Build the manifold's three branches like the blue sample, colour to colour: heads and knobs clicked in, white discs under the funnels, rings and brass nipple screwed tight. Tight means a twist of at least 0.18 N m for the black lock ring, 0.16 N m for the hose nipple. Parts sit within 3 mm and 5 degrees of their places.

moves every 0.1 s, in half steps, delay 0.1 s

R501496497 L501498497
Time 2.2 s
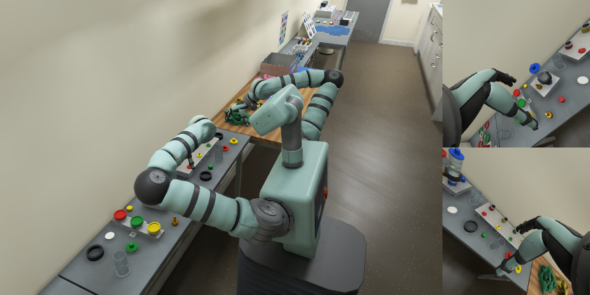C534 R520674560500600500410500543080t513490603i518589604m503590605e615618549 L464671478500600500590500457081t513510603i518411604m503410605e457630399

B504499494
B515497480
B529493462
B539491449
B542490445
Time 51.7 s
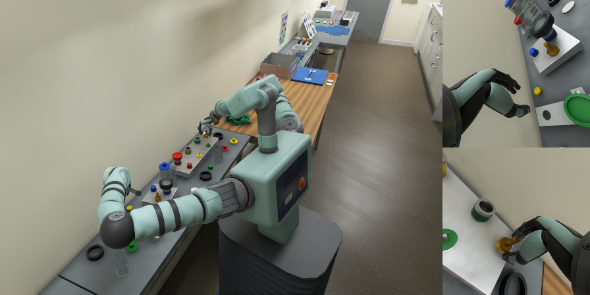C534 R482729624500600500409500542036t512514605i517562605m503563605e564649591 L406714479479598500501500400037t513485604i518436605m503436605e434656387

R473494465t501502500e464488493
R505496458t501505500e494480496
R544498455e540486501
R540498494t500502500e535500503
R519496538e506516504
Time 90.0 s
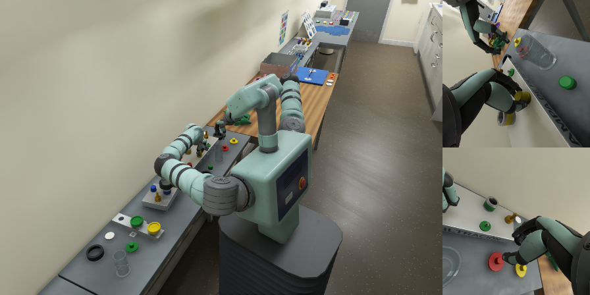C534 R503718604500600500445499584037t513514604i518564605m503564605e581637588 L476727575481598509458500409015t512474604i517446605m504448605e451677481

L501512497t504468483
L501518496t506468484
L501522496t508468484i496522490
L499524496
L499522496
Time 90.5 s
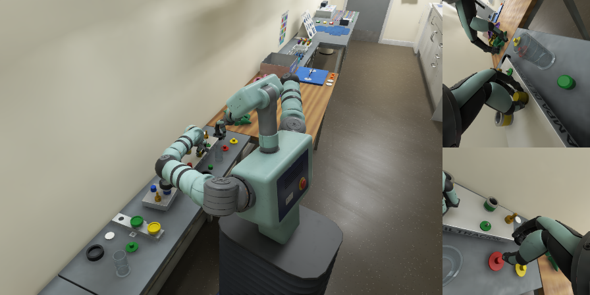C534 R503718604499600501445499584037t513514604i518564605m503564605e581636588 L476728575481598510459501409013t507474603i521449604m502448605e451678481

L499522496
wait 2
L499514496t509472488i496516494m502510496
L499506496t508476491i496513495m502509497
L499500496t508479492i497512496m502508497
L499494496t507481493i498511496m501508497
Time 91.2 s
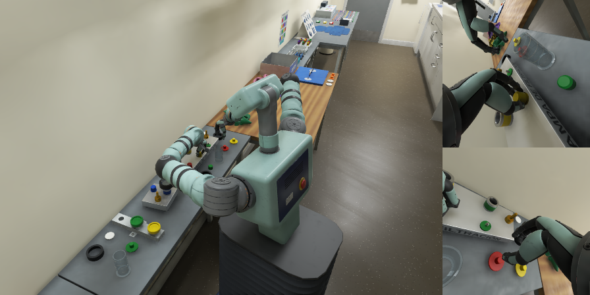C534 R503718604500600500445499584037t513514604i518564605m503564605e581637588 L476728575481598510458501409014t507474603i519448604m503448605e451678481

L499490496t506482495i499510497m500507498
L501488496t505483495
Lt505484495i499510497
Lt504484495i498510497m501506497
Lt503485495i498509497
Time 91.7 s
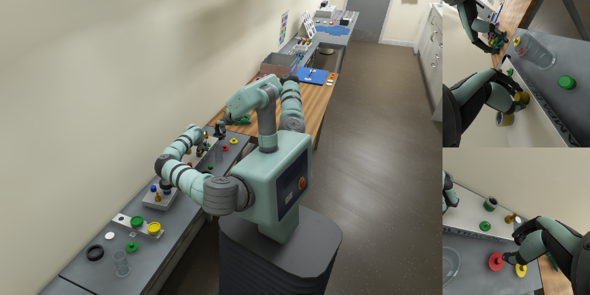C534 R503718604500600500445499584037t513514604i518564605m503564605e582637588 L476727576481598509458500409015t509475604i519447605m503448606e451678481

hold
Lt502489497i499507498m500505498
L501492496t501496499i500503499m500502499
L501494496t500501500i501500500m500499500
Lt500501500i500499500
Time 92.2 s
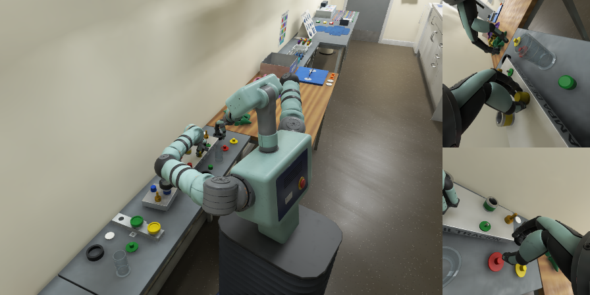C534 R503718604499600500445499584037t513514604i518564605m503564605e582636588 L476727576481598509458500409017t509476604i518446605m503447606e451677481

Lt500502500i500498500m500498500
L501496496t500502500i500498500m500498500
Lt501505500i500495500m500493500
Lt502507500i499493500m500490499
Lt502505500m500493499
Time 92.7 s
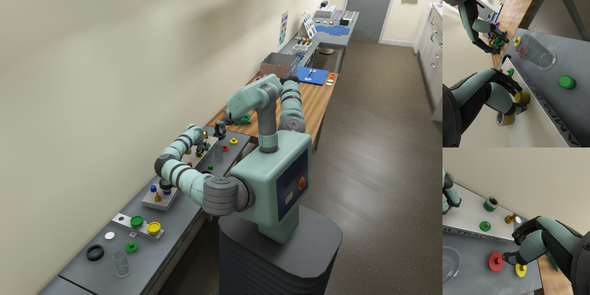C534 R503718604500600500445499584037t513514604i518564605m503564605e581636588 L476727575481598509458500409026t510480604i519442606m503441606e451677481

Lt502503500m500498499
Lt502500500i499500500m500501500
L504480494t501505500i500495500m500496500
L511452488t501511500i500490500m500490500
L519438468499500498500t500514500i500487500m500487500
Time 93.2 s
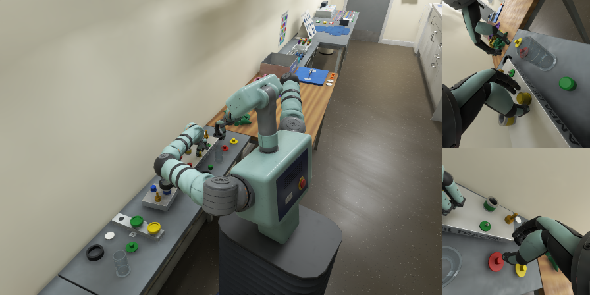C534 R503718604500600500445499584037t513514604i518564605m503564605e581637588 L477724575481598509458500409038t512486604i518435606m503435605e450677481

L528440440497500497500e464460474
R489486487 L517454414497500497500e450466454
R470468474 L494474398496500495500e441482434
R453454455 L475488392497500492500
R440450438e437466490 L467496391495500493500
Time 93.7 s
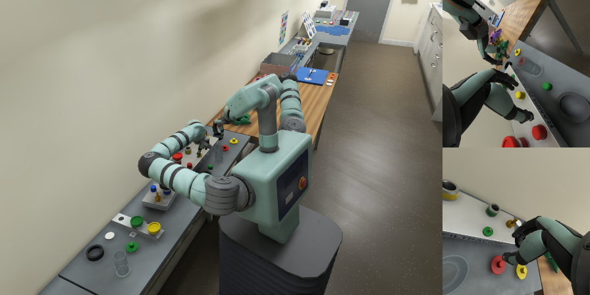C534 R499714601499600500445499584037t513514604i518564605m503564605e579635587 L479713555484598508459500409062t512498604i517424606m503424605e439668471

R445466422 L465498392496500495500
R462498407 L465500392496500495500
R482530405 L465498393496500495500
R498552410 L466498395496500495500
R508560419 L466498395494500496500
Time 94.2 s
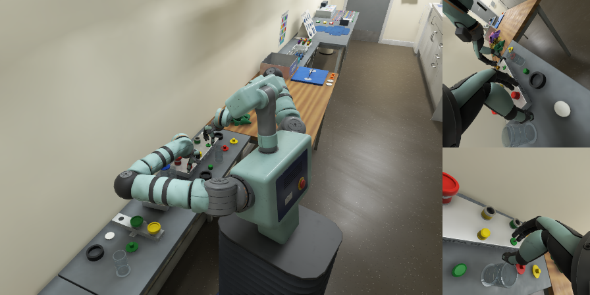C534 R489714578500600501445499584037t513514604i518564605m503564605e561630585 L470712526489599506459501409062t512498604i517424606m503424605e426667444

R509558429 L465500393494500496500
R507548447 L465500393496500495500
R505536466e460520495 L465498393496502495500
R504520482 L466498395496500495500
L464502396496500495500
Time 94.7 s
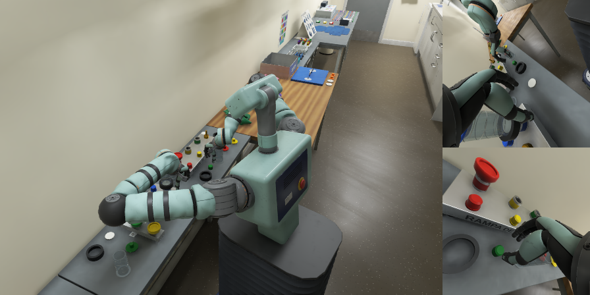C534 R490728563500600501445499584037t513514604i518564605m503564605e546636583 L460713498493600504458501409062t512498604i517424606m503424605e425663412

L459506400496500495500
L453510402496500495500
L446514404497500497500
L441518408497500497500
L444518418496500495500
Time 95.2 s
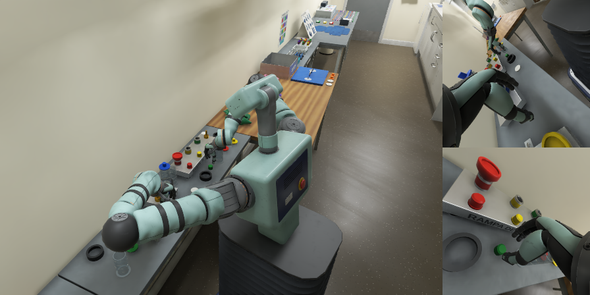C534 R490728563500600500445499584037t513514604i518564605m503564605e545636583 L448716471497600502459500409062t512498604i517424606m503424605e438652382

L451518430
L461514448497500499500
L473508465497500499500
L486504479
hold
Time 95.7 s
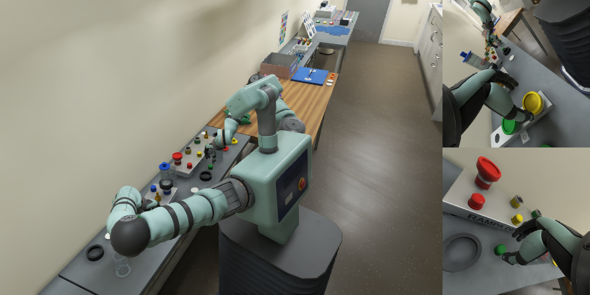C534 R490728563500600500445499584037t513514604i518564605m503564605e545636583 L437720456500600500458500409062t512498604i517424606m503424605e446645374

R502498499
hold
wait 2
R503498501
L505498502
R503498501
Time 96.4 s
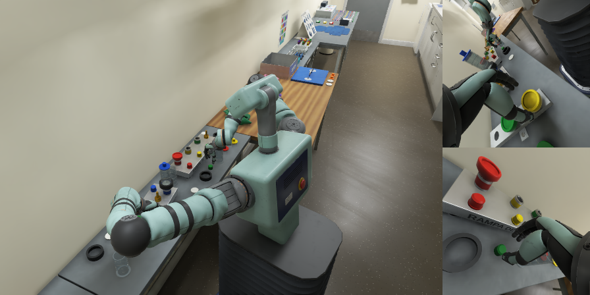C534 R490728563500600500445499584037t513514604i518564605m503564605e544637583 L437720455500600500459500409062t512498604i517424606m503424605e447645373

L503496501
hold
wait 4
R504516499
R505534496e487538506
R503538497e494550513
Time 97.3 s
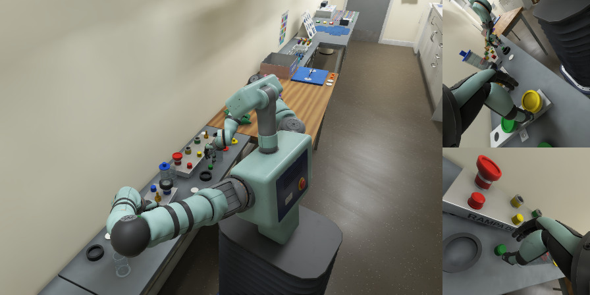C534 R490730563500600500445500584037t513514604i518564605m503564605e544638583 L437720456500600500459500409062t512498604i517424606m503424605e447645374

R502534499t500503500i500498500m500498500e498544511
R502522499t500505500i500495500m500495500e492524503
R502510499t500505500e496510501
Rt500505500i500495500m500495500
Rt500504500i500495500m500496500
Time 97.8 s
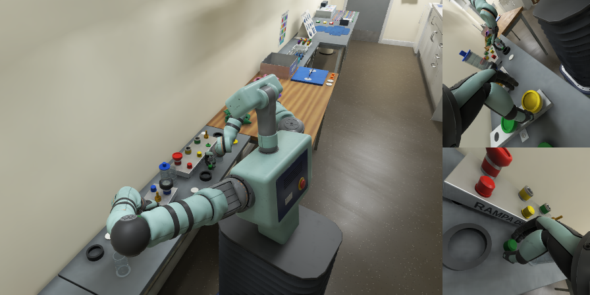C534 R490738563500600500445499584029t513518604i518560605m503560605e542647585 L437720456500600500459500409062t512498604i517424606m503424605e447645374

Rt500504500i500495500m500495500
Rt500504500i500495500m500495500
Rt500504500i500495500m500495500
Rt500499500i499500500m500495500
R504498499t500502500i500498500m501500500
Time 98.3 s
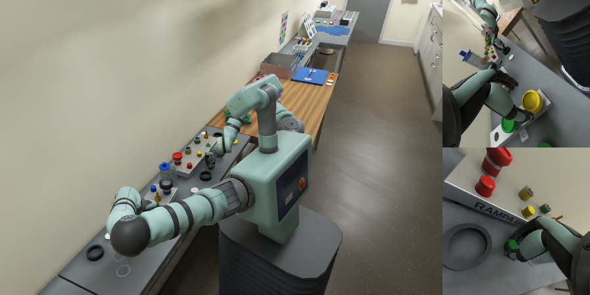C534 R490738563500600500445499584019t513522605i518554606m503554605e542647585 L437720456500600500459500409062t512498604i517424606m503424605e446645374

Rt500507499i500496499m501500500
R502494499t500510497i500494498m500500499
R499470503t500509498m500498499
R493442509t501509498i499494499m500496499
R477422520500502500500i500494499
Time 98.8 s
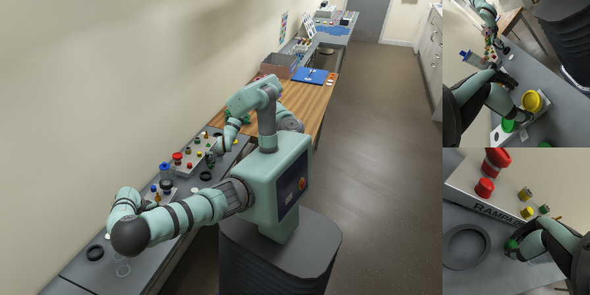C534 R490735563500600500445500584017t513524604i518553605m503554605e543645585 L437720456500600500459500409062t512498604i517424606m503424605e446645374

R466414535
R470424559500502500500i500493498
R484442582500504500500
R502470597500504500500
R516492602500504500500e551508514
